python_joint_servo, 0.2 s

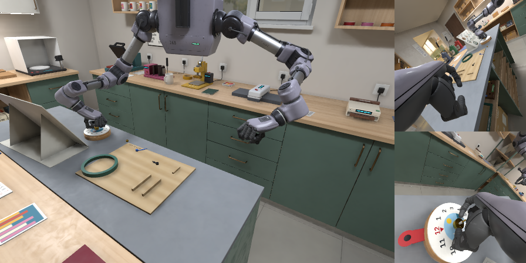R joints 5 34 89 68 -111 -112, 340 -404 920, -1 0 -100, -48 88 0, 14, tips 16 26 108, 23 67 110, 5 43 74, -11 40 66, -27 37 59. L joints -17 67 103 120 -53 -78, 379 381 1023, 14 -31 -94, -40 85 -34, 10, tips 15 -29 108, 22 -64 109, 5 -44 74, -11 -40 66, -27 -38 59. Torso joints 775. Base. Camera 1157 434 1453, -84 -28 -46, -33 94 2
right.servo_j([0.083, 0.594, 1.549, 1.185, -1.931, -1.955])
right.gripper.move(0.014)
right.move_thumb(0.016, 0.026, 0.108)
right.move_index(0.023, 0.067, 0.110)
right.move_middle(0.005, 0.043, 0.074)
right.move_ring(-0.011, 0.040, 0.066)
right.move_little(-0.027, 0.037, 0.059)
left.servo_j([-0.302, 1.164, 1.805, 2.099, -0.916, -1.368])
left.gripper.move(0.010)
left.move_thumb(0.015, -0.029, 0.108)
left.move_index(0.022, -0.064, 0.109)
left.move_middle(0.005, -0.044, 0.074)
left.move_ring(-0.011, -0.040, 0.066)
left.move_little(-0.027, -0.038, 0.059)
torso.move(0.775)
base.move(0.000, 0.000, 0.000)

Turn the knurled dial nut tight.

right.servo_j([0.056, 0.627, 1.562, 1.238, -1.860, -1.875])
right.gripper.move(0.010)
right.move_thumb(0.016, 0.029, 0.108)
right.move_index(0.023, 0.062, 0.110)
right.move_ring(-0.012, 0.040, 0.066)
right.move_little(-0.027, 0.038, 0.059)
left.servo_j([-0.303, 1.164, 1.805, 2.100, -0.916, -1.369])
left.move_index(0.022, -0.063, 0.109)
left.move_ring(-0.011, -0.039, 0.066)
